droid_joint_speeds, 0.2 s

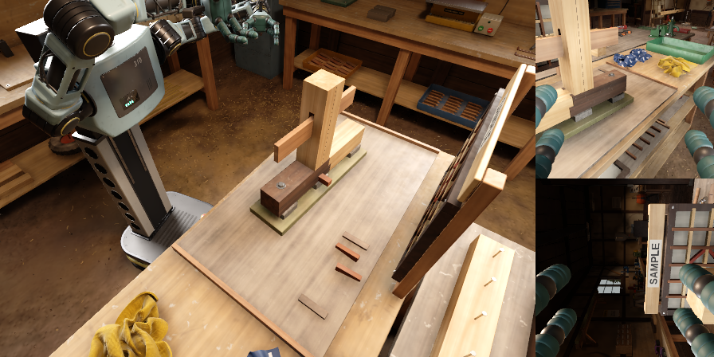R joints 143 -6 -100 87 -124 104 98, 494 46 548, 93 -36 0, 0 -1 -100, 75, tips 19 -45 131, 19 46 131, -19 46 130, -19 -46 131. L joints 136 115 -115 101 -26 82 -156, 378 387 349, 40 -91 -13, -91 -41 3, 95, tips 19 56 131, 19 -55 131, -19 -55 131, -19 55 131. Torso joints 667. Base. Camera 814 -603 807, -26 61 -75, 92 38 0

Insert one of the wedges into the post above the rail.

[-0.02, 0.02, -0.02, 0.01, -0.01, -0.02, 0.00, 0.32, 0.000, 0.000, 0.000, 0.000, 0.000, 0.000, 0.000, 0.000, 0.000, 0.000, 0.000, 0.000, 0.00, -0.03, -0.02, 0.00, 0.00, -0.03, 0.00, 0.14, 0.000, 0.000, 0.000, 0.000, 0.000, 0.000, 0.000, 0.000, 0.000, 0.000, 0.000, 0.000, 0.000, 0.022, -0.015, 0.00]
